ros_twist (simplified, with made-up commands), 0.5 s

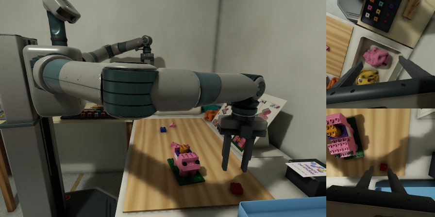R 636 -521 95, -1 1 -100, 94 -34 -2, 50. L 539 479 291, 0 0 -100, -35 94 0, 128. Base. Camera 279 -931 429, 26 92 -28, 96 -27 2

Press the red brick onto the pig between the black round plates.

right_twist: {linear: {x: 0.009, y: -0.012, z: -0.032}, angular: {x: 0.01, y: -0.01, z: -0.03}}
right_gripper: {position: 0.050}
left_twist: {linear: {x: 0.000, y: 0.000, z: 0.000}, angular: {x: 0.00, y: 0.00, z: 0.00}}
left_gripper: {position: 0.128}
cmd_vel: {linear: {x: 0.000, y: 0.000}, angular: {z: 0.000}}
